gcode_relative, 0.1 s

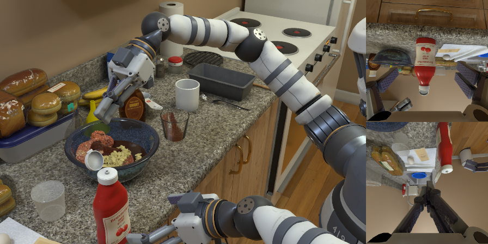R 550 -226 277, 60 55 -58, -65 76 4, 0. L 479 -43 129, 63 -60 -49, 68 73 -4, 120. Camera 549 503 685, -20 -83 -52, -97 22 1

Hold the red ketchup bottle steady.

T1 G91 G1 X4.1 Y2.3 Z-1.6 A0.9 B-1.4 C0.8 S0.5
T2 G91 G1 X5.5 Y-5.3 Z-4.1 A-0.5 B-1.3 C-0.7 S120.0
